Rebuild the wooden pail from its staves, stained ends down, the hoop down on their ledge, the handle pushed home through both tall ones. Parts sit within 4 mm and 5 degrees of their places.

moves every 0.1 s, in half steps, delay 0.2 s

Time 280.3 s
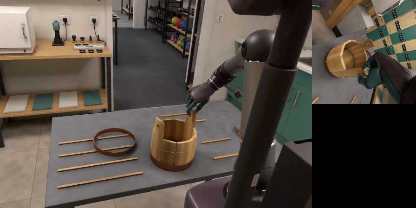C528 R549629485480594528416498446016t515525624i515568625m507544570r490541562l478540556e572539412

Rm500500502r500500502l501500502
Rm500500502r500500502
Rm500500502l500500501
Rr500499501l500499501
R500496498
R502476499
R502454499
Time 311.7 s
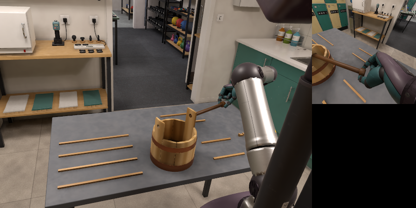C528 R590634517459586469439500579011t516528624i515563625m507545563r490543556l478541551e580571444

hold
hold
hold
R485502486498498501500
R470504474497498503500
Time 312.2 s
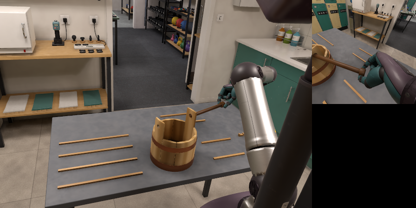C528 R590634517459586469439500580011t516528624i516563625m507545563r490543556l478541551e580571443

R456504462497498505500
R449502458497500505500
R445500455
R443498457
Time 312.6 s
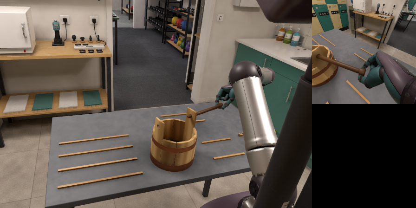C528 R585635513458585468439500579011t516528624i516563625m507545563r490543556l478541551e576568441

R443498457
R443498457
R445498455
R445498455
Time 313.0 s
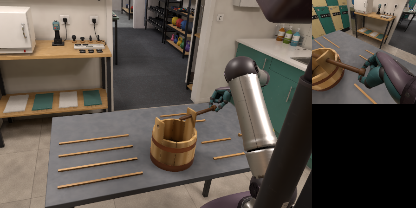C528 R575635506457584467439500580011t516528624i516563625m507545563r490543556l478541551e569562434

R445498455e465476458
R445498457
R448496460
R455496466
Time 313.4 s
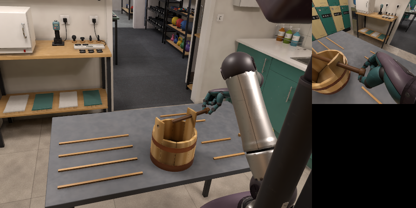C528 R566635499457584467439500580011t515528624i516563625m507545563r490543556l478541551e564558427

R471498476
hold
hold
hold
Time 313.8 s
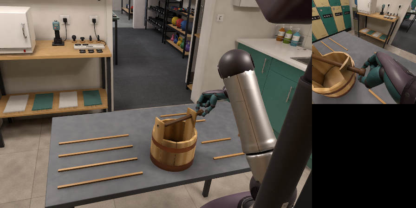C528 R559635494457584467439500579011t515528624i516563625m507545563r490543556l478541551e561555422

hold
R499498496500502500500
R500496492500506498500
R499496489502508499500
R499496489503508497500
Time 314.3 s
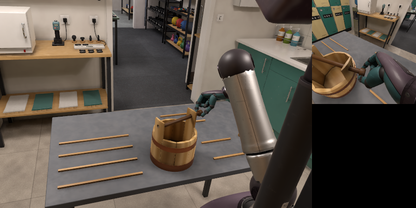C528 R559635494457584467440500580011t515528624i516563625m507545563r490543556l478541551e561555421

hold
hold
R501498496500502500500
hold
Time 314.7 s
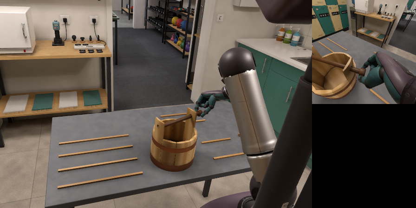C528 R558635493457585470443500582011t515528624i516563625m507545563r490543556l478541551e561553419

hold
R502498499
hold
hold
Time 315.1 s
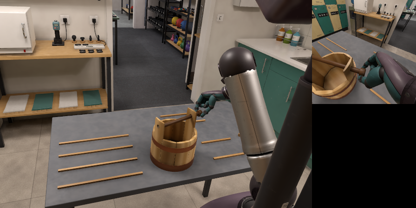C528 R558634493456585470444500583011t515528624i516563625m507545563r490543556l478541551e561553418

hold
R504500499
hold
hold
R502498499
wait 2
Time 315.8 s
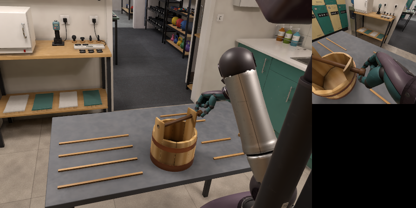C528 R559635493456585470443500583011t515528624i516563625m507545563r490543556l478541551e561553419

R503498497500502500500t505537483
R503498497500504498500
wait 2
R502498499500502500500
hold
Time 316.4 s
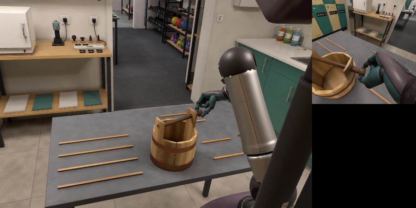C528 R559635493457585471445500583011t515528624i516563625m507545563r490543556l478541551e560553418

hold
hold
R501498496
R499498496
R496498493
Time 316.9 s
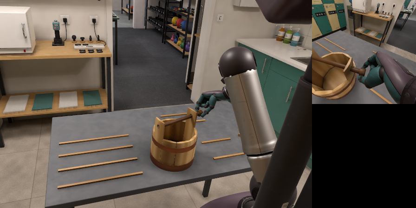C528 R559634493456585471446500584011t515528624i516563625m507545563r490543556l478541551e560553417

R492498492
R490498491
R490500489
R490500489
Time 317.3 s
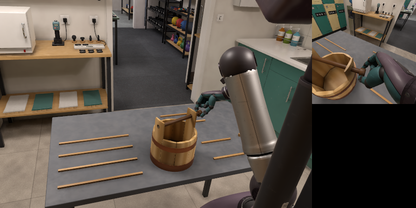C528 R558634492456585471446500584011t515528624i516563625m507545563r490543556l478541551e560552416

R490498489
R488498491
R488498491
R488498489
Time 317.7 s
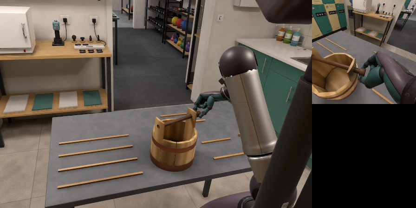C528 R556634490457585471446500584011t515528624i516563625m507545563r490543556l478541551e560551415

R490498489
R490498489t506537483
R490498489
R490498489
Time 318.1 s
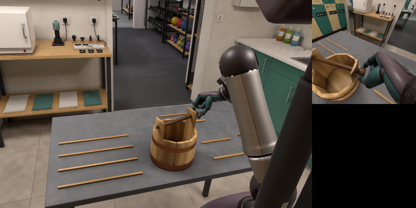C528 R554634489456585471446500584011t515528624i516563625m507545563r490543556l478541551e559550413

R490498491
hold
R495500495
hold
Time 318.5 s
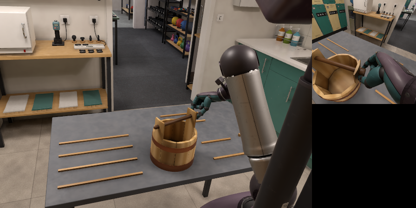C528 R552634488457585471446500584011t515528624i516563625m507545563r490543556l478541551e559550411

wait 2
R502498499
hold
Rt503520494i503480493
Rt500501500i500499500
Rt500498500i500502500
Rt500496500i500504500
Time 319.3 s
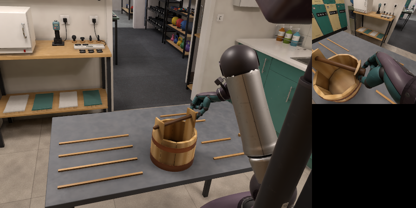C528 R552634488457585471446500584012t516528624i517564626m507545563r490543556l478541551e559550411

Rt500491499i500509499m500499503r500499502l500499501
Rt500490500i499511499m500499506r500496503l500498505
Rt500494500r500498506
Ri499503500m500500506r500499504
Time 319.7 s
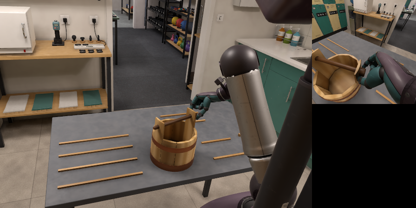C528 R552634488456585471446500584021t515521624i516571625m507545564r490542557l478541551e559550411

Rt500501500i500499500m500500506r500500503l501500502
Rr500500502l501500502
Ri500499500r500500502
Rr500500502l500500502
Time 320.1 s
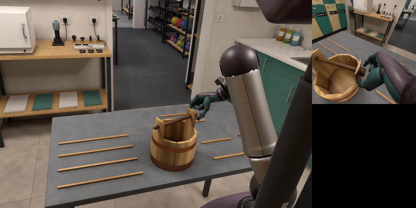C528 R552634488456585471446500584027t515518624i515576625m507544572r490540562l478539556e559550411

Rr500500502l500500502
Rr500500502
R504496501r500500502
R522484512
R541468525
R562444541
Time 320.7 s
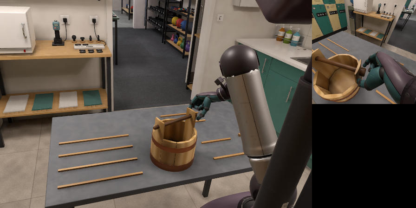C528 R552634488456585471446500584027t515518624i515576625m507544574r490540565l479539559e559550411

R571422547
R569408544
R560406538m500499501
R548418529
